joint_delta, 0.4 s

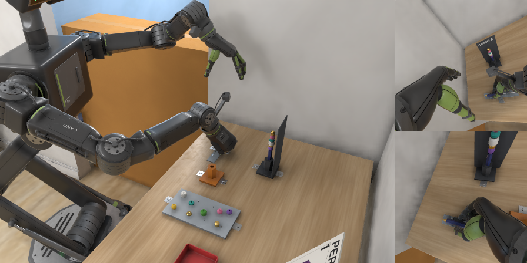R joints 70 13 -70 66 -115 63 -89, 608 53 811, -16 71 -68, 81 -30 -50, 10, tips 15 29 125, 15 65 126, 6 44 75, -10 40 66, -22 39 59. L joints 92 23 -61 82 56 -97 48, 597 108 1046, 0 0 -100, -100 0 0, 96, tips 15 12 123, 21 -106 124, 4 -106 125, -13 -107 122, -28 -104 102. Torso joints 321. Base. Camera 660 -936 1515, -12 82 -56, 99 14 -1

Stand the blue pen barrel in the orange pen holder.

R493501496506494495506499t500500500i499500500m500500500r500500500l500500500 B500500500
